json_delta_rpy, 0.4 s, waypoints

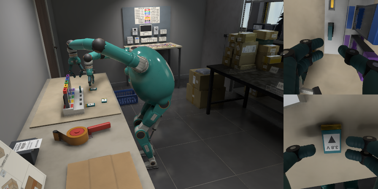R 480 37 56, 1 0 -100, -1 -100 0, 44, tips 0 -32 129, 12 30 130, -12 30 131. L 553 164 184, -4 3 -100, 98 19 -4, 24, tips 0 21 146, 12 -20 147, -12 -20 146. Base. Camera 160 1725 637, -6 -92 -38, -100 8 -3

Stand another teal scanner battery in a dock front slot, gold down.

{"right": {"position": {"x": 3.5, "y": -3.0, "z": -32.2}, "rotation": {"roll": 0.3, "pitch": -0.2, "yaw": 0.6}, "thumb": {"thumb_x": 0.0, "thumb_y": -0.2, "thumb_z": 0.0}, "index": {"index_x": 0.0, "index_y": 0.1, "index_z": -0.1}, "middle": {"middle_x": 0.0, "middle_y": 0.1, "middle_z": -0.1}}, "left": {"position": {"x": -0.1, "y": -0.2, "z": -0.1}, "thumb": {"thumb_x": 0.0, "thumb_y": -0.5, "thumb_z": 0.0}, "index": {"index_x": 0.0, "index_y": 0.2, "index_z": -0.1}, "middle": {"middle_x": 0.0, "middle_y": -0.1, "middle_z": -0.1}}, "base": {"forward": 0.0, "left": -0.1, "turn_left": 0.0}}
